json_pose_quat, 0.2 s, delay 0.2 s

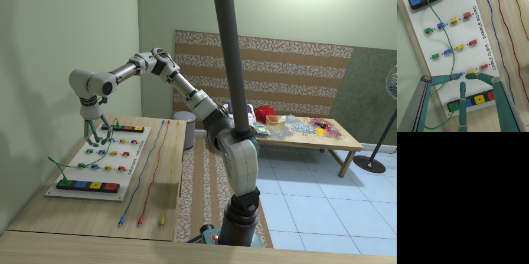R 625 -223 148, -4 -16 -99, -44 89 -13, 16, tips 0 -15 200, 12 7 200, -12 7 200. Base. Camera 465 719 732, -25 -83 -49, -97 24 8
{"arm": {"position": [0.625, -0.223, 0.148], "rotation": [0.038, 0.225, -0.971, 0.074], "gripper": 0.016, "thumb": [0.000, -0.015, 0.200], "index": [0.012, 0.007, 0.200], "middle": [-0.012, 0.007, 0.200]}, "base": [0.000, 0.000, 0.000]}

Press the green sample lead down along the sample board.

{"arm": {"position": [0.603, -0.259, 0.115], "rotation": [-0.003, 0.134, -0.991, 0.000], "index": [0.012, 0.008, 0.200], "middle": [-0.013, 0.007, 0.200]}}
